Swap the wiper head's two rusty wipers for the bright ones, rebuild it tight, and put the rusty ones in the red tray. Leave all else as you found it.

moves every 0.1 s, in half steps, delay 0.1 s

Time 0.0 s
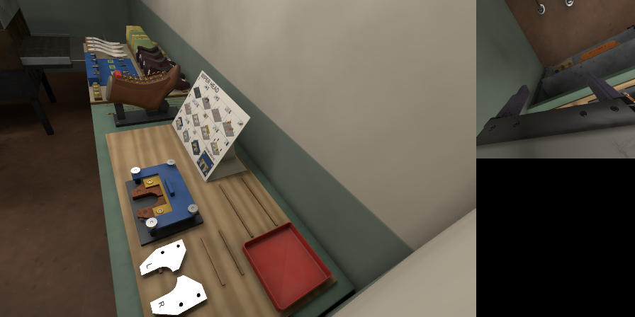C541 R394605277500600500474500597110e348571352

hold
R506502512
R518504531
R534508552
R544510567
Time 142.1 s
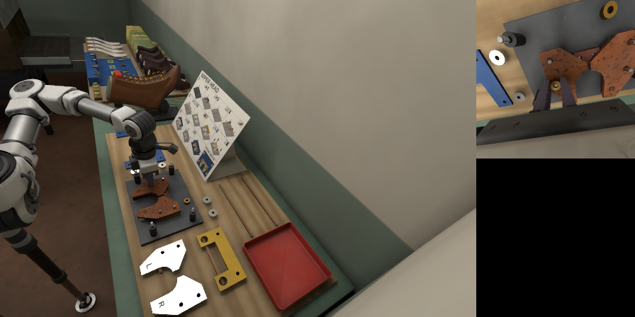C541 R443647375500600500548500413019e357595404

R504458500
R523450506
R545458513
R568484519
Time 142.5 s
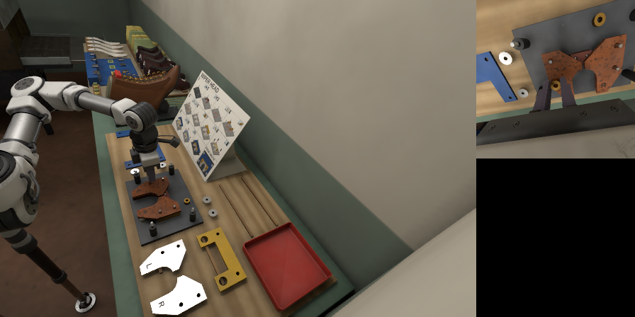C541 R446639376500600500548500412019e359593404

R583512520
R580534520
R566546518
R544552511
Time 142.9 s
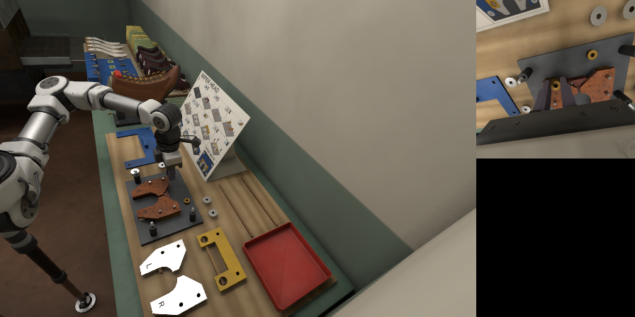C541 R462642380500600499548500412019e374591407

R526552507
R513544503
R505534502
R503520501
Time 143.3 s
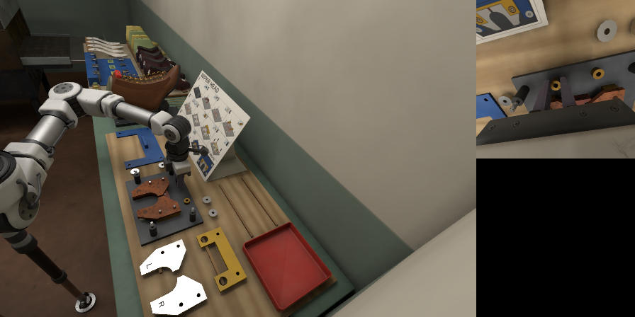C541 R467651381500600500548500413019e380596408

R500508500500500500513
hold
hold
hold
hold
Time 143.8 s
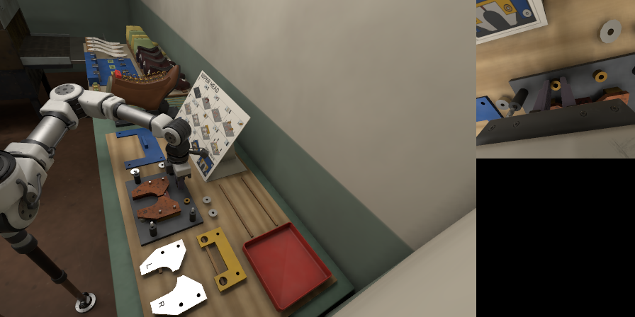C541 R467653382500600500548499413021e380597408

hold
hold
hold
R500476500
R500448500500500500540
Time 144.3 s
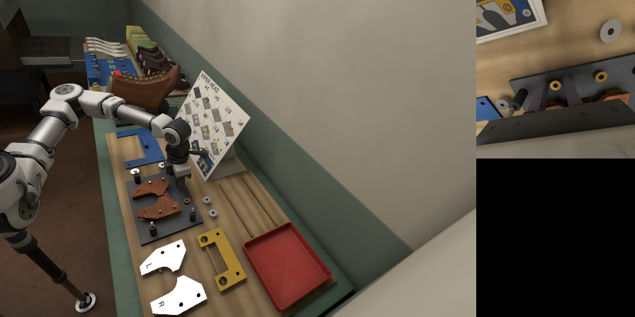C541 R467653381500600500548499413032e380597408

R501420502500504500540
R497410499500512500540
R480418492500538500540
R460442484498566501539e477504498
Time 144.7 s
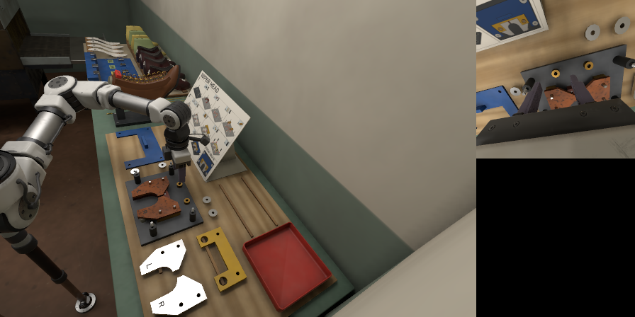C541 R467640381501600500545499411056e380590407

R444492479499580503500e458518501
R439540477501578502500e445520499
R447562480500564500500e452526498
R463560485500548500500
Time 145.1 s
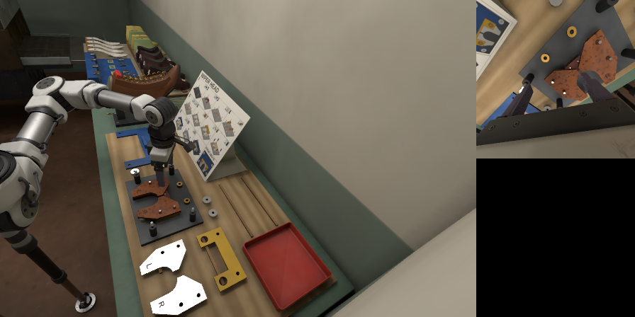C541 R455638377500600500491500400095e372592406

R482536491498526501500
R494514496
hold
hold
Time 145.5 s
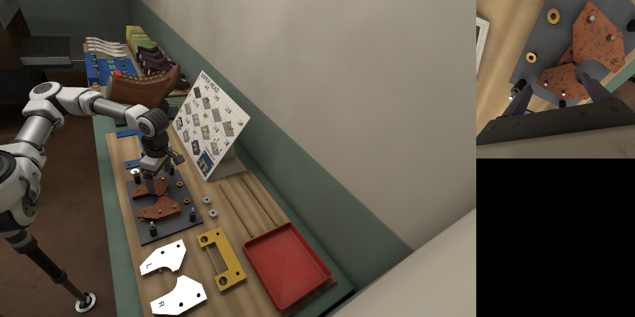C541 R452644376500600499475499403095e368597407

R501502502502500499500
R499506503
R498522501
R498532501
R500526500
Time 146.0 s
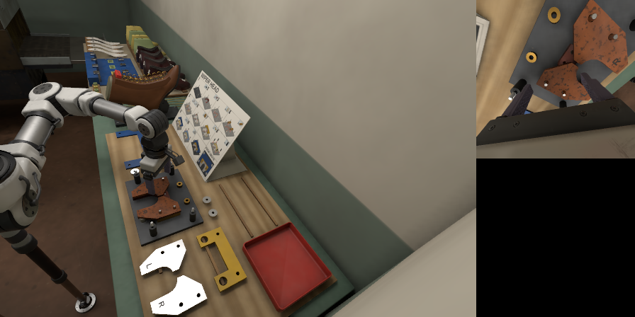C541 R452646376500600500475500403095e367598407

R500510500
hold
R500500500500500500460
R500500500500500500460
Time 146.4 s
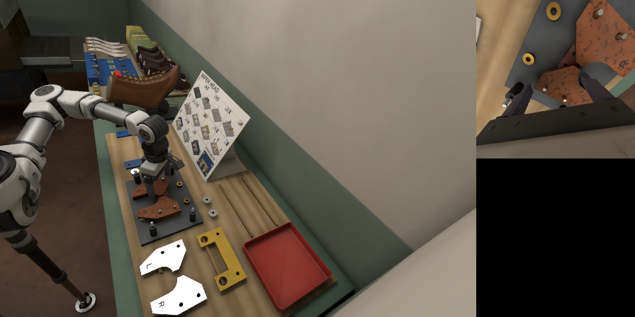C541 R452649376500600500475500403095e367599407

R500500500500500500460
hold
hold
R500500500500500500460
R500500500500500500490
R500500500500500500490
R500500500500500500490
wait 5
R500488500
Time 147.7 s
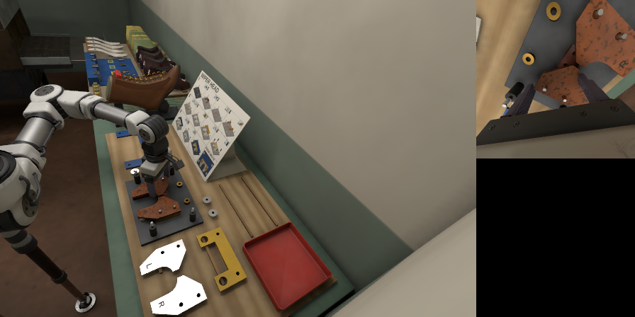C541 R452649376500600500475500403085e367599407

R500476500
R500466500500498500500
R502458499500496500500
R510448497500488500500
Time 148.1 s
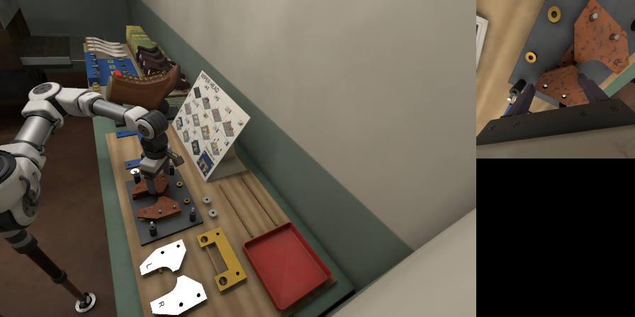C541 R452645376500600500476500403085e367597407

R522440491500478500500
R550444479500466500500
R577454467500458500500
R598476459500450500500
